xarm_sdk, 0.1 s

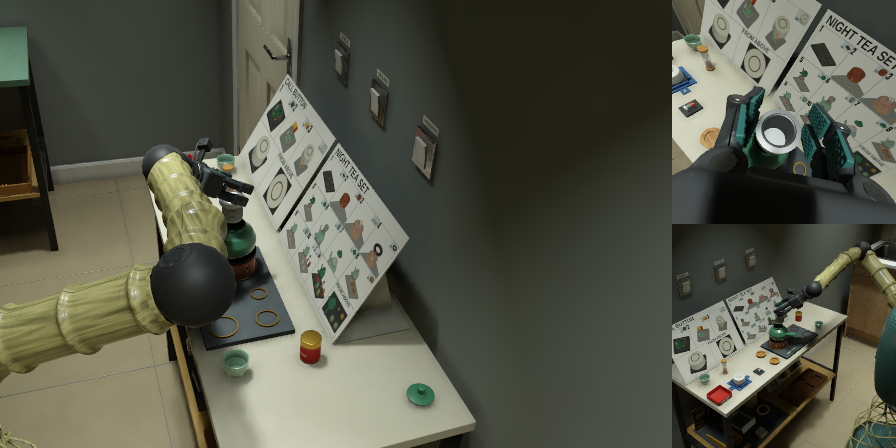R 757 -19 246, 78 23 -59, 28 -96 0, 59. Base. Camera 125 -1215 1099, 51 65 -57, 82 -57 7
arm.set_servo_cartesian([756.8, -18.7, 245.9, 179.7, -54.0, 16.7])
arm.set_gripper_position(445)
base.move(0.0, 0.0, 0.0)

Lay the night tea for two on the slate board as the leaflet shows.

arm.set_servo_cartesian([760.0, -12.5, 238.4, 179.6, -54.5, 17.5])
arm.set_gripper_position(375)
